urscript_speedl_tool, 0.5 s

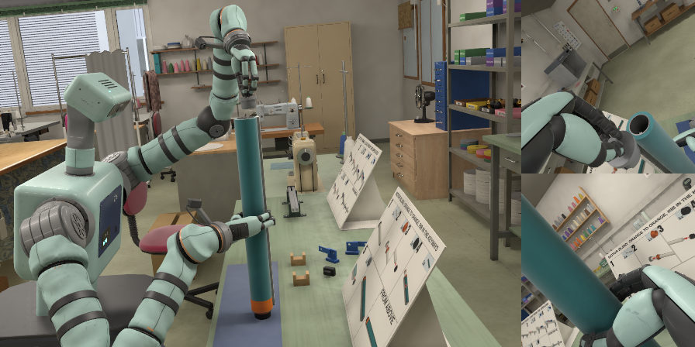R -42 347 1169, 19 3 98, 98 0 -19, 43, tips 13 9 104, 18 65 105, 4 66 105. L -40 71 1222, -2 98 -19, -47 16 87, 3, tips 12 -31 104, 18 -46 106, 4 -48 105. Base. Camera 599, -2 21 98, 100 8 0

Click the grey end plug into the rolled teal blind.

speedl(in_tool([0.000, -0.001, -0.002, 0.00, 0.00, 0.00]), a=5) # right
rq_move(164) # right
set_thumb([0.000, 0.000, 0.000]) # right
set_index([0.000, 0.000, 0.000]) # right
set_middle([0.000, 0.000, 0.000]) # right
speedl(in_tool([0.044, -0.085, 0.026, -0.05, 0.01, 0.27]), a=5) # left
rq_move(255) # left
set_thumb([0.000, 0.000, 0.000]) # left
set_index([0.000, 0.000, 0.000]) # left
set_middle([0.000, 0.000, 0.000]) # left
set_base([0.000, 0.000, 0.000])
